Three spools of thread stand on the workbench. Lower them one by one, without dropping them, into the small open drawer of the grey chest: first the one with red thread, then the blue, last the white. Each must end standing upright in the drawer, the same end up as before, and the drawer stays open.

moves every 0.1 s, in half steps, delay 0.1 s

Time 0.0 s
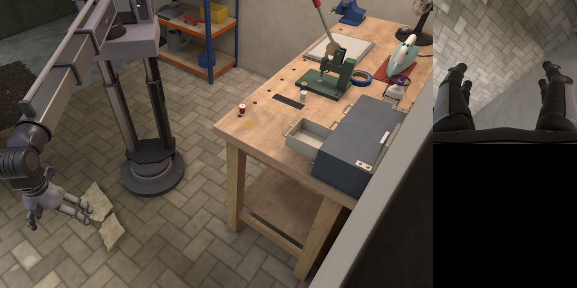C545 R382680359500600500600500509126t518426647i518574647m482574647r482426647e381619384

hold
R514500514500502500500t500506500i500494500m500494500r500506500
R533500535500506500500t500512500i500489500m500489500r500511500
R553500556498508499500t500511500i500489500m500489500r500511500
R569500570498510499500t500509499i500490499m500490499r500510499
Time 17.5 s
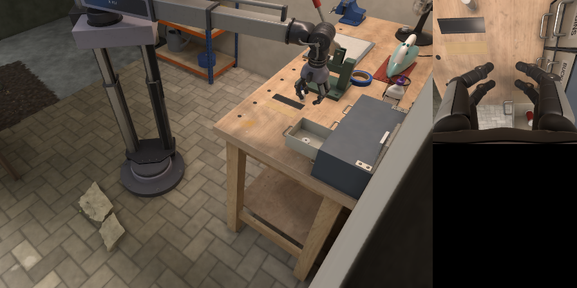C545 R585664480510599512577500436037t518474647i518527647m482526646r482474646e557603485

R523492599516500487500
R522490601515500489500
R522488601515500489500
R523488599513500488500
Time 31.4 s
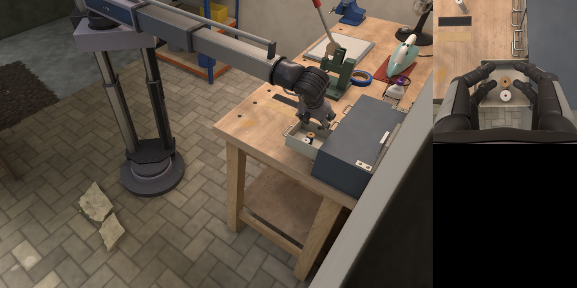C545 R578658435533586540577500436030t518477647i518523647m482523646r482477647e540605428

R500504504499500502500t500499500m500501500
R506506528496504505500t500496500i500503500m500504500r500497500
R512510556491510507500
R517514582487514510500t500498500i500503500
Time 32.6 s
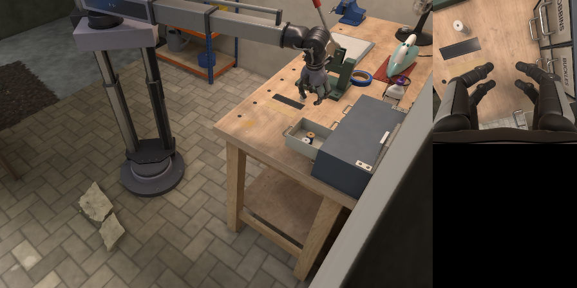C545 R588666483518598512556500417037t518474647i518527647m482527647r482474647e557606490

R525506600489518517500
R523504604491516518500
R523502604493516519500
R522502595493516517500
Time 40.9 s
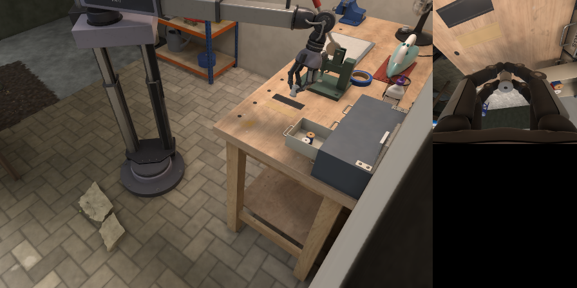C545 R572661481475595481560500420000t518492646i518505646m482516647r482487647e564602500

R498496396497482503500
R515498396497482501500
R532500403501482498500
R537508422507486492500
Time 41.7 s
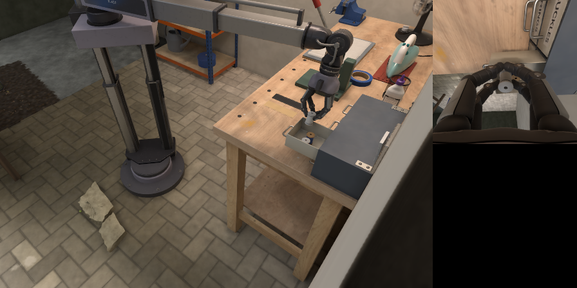C545 R581663446488599487575500434000t518492646i518505646m482516647r482487647e566602465

R517502483513496490500
R511502489
hold
hold
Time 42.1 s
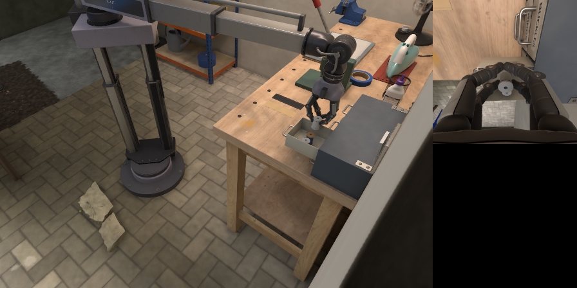C545 R584663443495600495577500436000t518492646i518505646m482516647r482487647e566602460

hold
hold
hold
R502500501
hold
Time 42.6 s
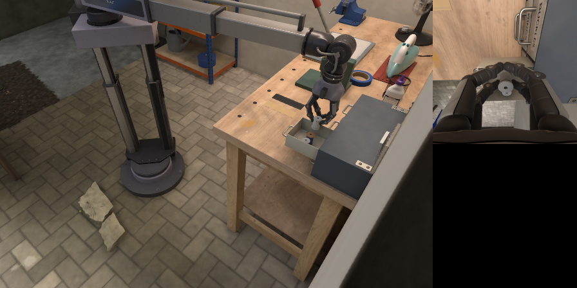C545 R584663444495600494577500436000t518492646i518505646m482516647r482487647e566602460

hold
hold
R500506500
R500518500e498518499
R500534500e498532499
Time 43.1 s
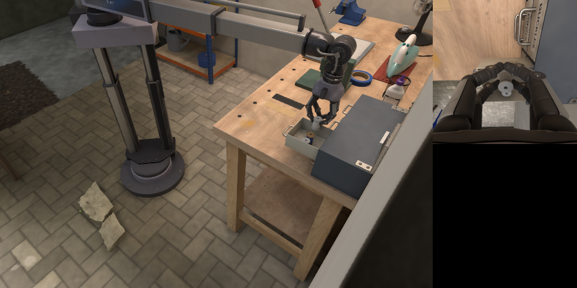C545 R584665444495600494577500436000t518492646i518505646m482516647r482487647e566604460

R500546500e496542499
R500550500e498546499
R500542500e498542499
R500528500e498528499
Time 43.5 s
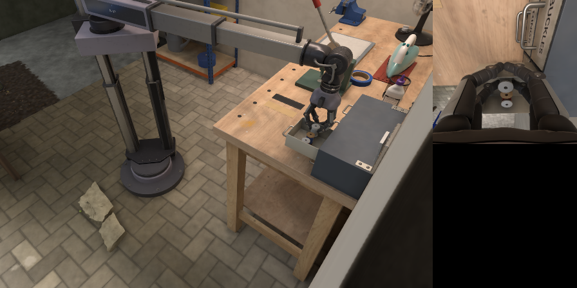C545 R584675444495600495577500436000t518492646i518505646m482516647r482487647e566613460

hold
hold
hold
hold
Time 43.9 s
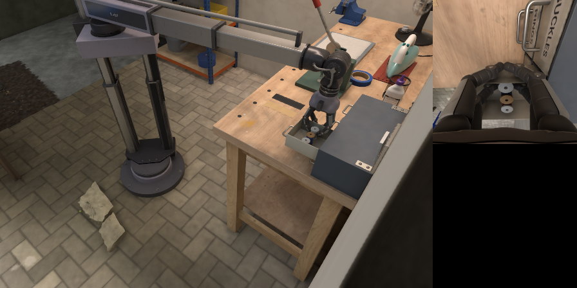C545 R584676444495600494577500436000t518492646i518505646m482516646r482487646e566615460

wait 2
Ri500497498m500495498r500505498
Rt500496500i500504500m500499499r500500499
Rt500488501i500513501m500505500r500493500
Rt500486501i500517501m500507500r500491500
Rr500491500
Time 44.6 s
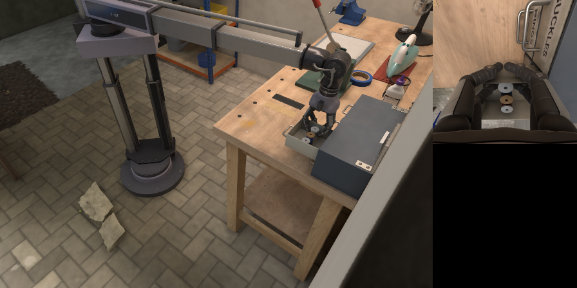C545 R584676444495600494577500436012t518484647i518512646m482518646r482483646e566615460

Rr500495500
hold
hold
hold
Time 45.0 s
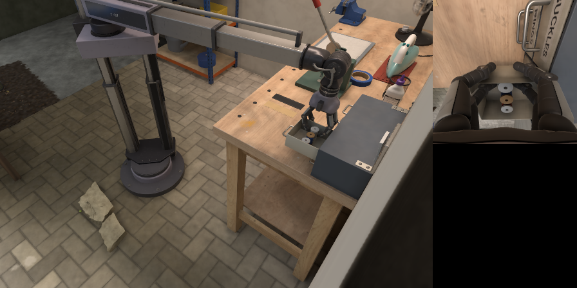C545 R584676444495600494577500436029t518477647i518523647m482523646r482477646e566615460

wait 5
R500498500
R500486500e498486499
R500468500e498470499
R500454500e498458499
R500450500e498454499
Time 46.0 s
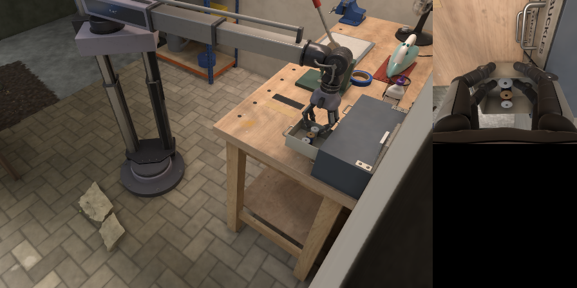C545 R584670444495600494577500436029t518477647i518523647m482523646r482477646e566609460

R500458500e498458499
R500472500e498472499
hold
R500500500
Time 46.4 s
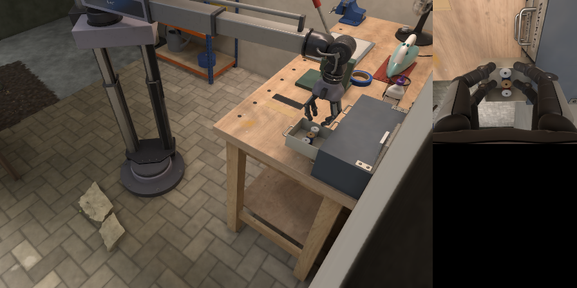C545 R584664444495600494577500436029t518477647i518523647m482523646r482477646e566602460

hold
hold
R474500511t500498500i500501500m500501500r500499500
R444500523t500493500i500507500m500507500r500493500
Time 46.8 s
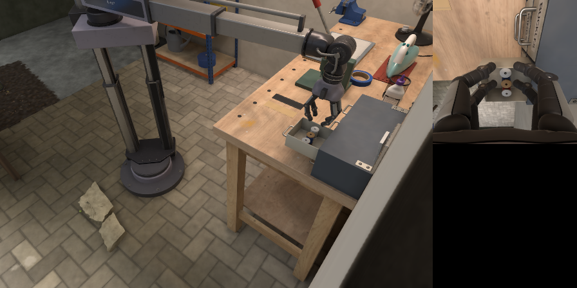C545 R582664444495600494577500436030t518477647i518523647m482523646r482477646e564603461

R421498531t500488500i500512500m500512500r500488500
R410498537t500488500i500513500m500513500r500487500
R407500538
R405500538
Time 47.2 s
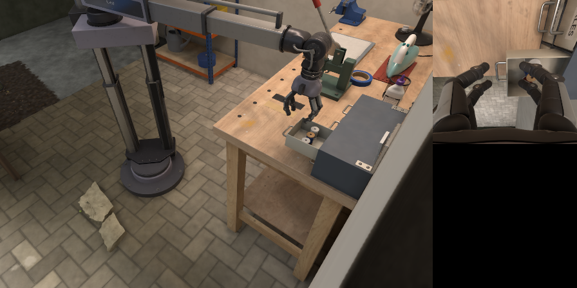C545 R563664452495600494577500436056t518464647i518536647m482536646r482464646e545603469

R404500537
R406500536
R424500530
R446500522
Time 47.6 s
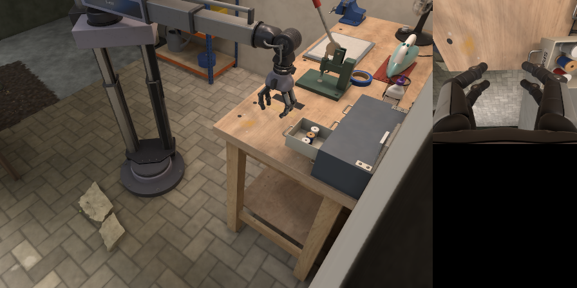C545 R544664460495600494577500436058t518463647i518537647m482537646r482462646e526603477

R474502511
hold
R500500500
hold
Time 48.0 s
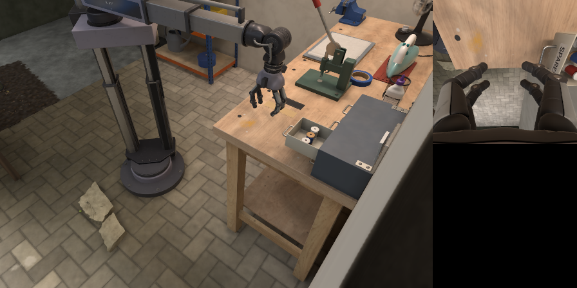C545 R540664461495600494577500436058t518463647i518537647m482537646r482462646e523603479

hold
hold
hold
hold
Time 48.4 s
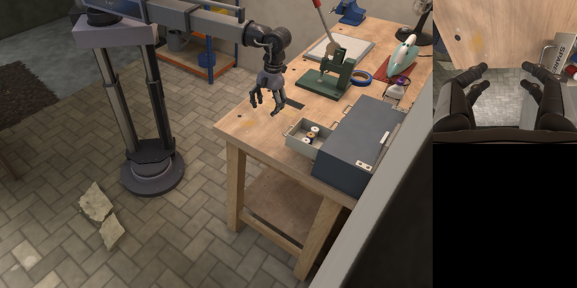C545 R540664461495600494577500436058t518463647i518537647m482537646r482462646e523603479

hold
hold
hold
hold
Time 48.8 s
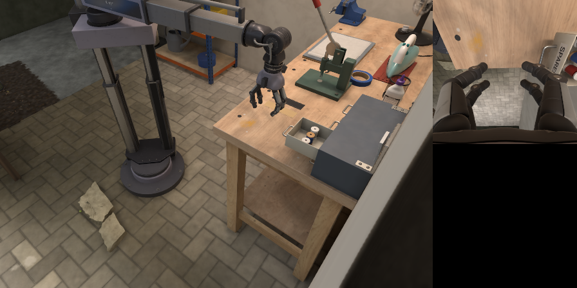C545 R540664461495600494577500436058t518463647i518537647m482537646r482462646e523603479

done
